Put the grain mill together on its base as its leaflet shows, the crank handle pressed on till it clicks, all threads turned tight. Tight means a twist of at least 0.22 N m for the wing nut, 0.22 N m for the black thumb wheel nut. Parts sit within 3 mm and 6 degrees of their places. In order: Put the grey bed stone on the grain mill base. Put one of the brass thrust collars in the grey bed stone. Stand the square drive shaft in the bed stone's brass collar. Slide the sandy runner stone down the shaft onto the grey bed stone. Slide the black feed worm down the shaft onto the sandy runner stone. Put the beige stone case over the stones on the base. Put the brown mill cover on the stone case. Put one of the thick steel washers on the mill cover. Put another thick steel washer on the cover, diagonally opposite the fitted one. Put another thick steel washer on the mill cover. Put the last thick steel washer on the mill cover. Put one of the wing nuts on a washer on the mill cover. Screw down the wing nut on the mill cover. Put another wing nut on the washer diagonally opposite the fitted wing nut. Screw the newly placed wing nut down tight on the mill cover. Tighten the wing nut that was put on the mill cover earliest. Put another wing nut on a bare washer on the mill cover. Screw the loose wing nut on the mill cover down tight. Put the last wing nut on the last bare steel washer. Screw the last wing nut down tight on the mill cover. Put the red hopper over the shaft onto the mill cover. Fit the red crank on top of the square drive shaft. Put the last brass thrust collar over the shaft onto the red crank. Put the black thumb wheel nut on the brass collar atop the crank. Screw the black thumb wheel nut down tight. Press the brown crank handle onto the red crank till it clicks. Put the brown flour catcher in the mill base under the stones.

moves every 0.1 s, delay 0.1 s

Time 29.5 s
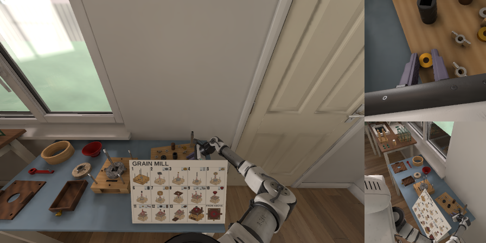C537 R508672377430571504505500600023e575606291

R501480499
R499466499
R496455499e509475499
R491449498e509470500
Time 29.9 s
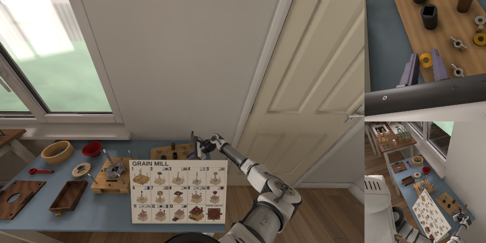C537 R508662376430571504505500600023e578599290

R485450496e507471500
R478452494
R472455493500499501500
R465461491
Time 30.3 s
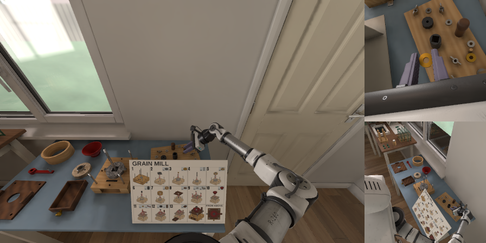C537 R501641374430571504505500600023e580588291

R460466490
R456472489
R454477488500499500500
R452481487
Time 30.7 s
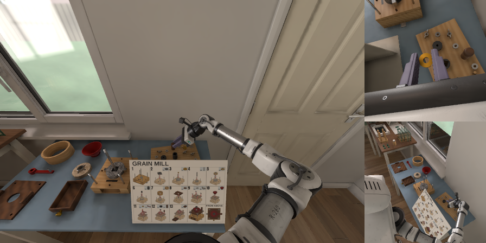C537 R484628370429571503504500600023e578580295

R450483487
R450484487e484482519
R450485487e480480521
R450485487500499501500e480480520
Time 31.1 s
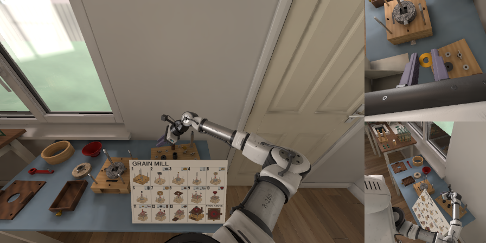C537 R463621364429571502503500600023e571572304

R450485487e477482521
R451485487
R451486487
R450485488500499500500
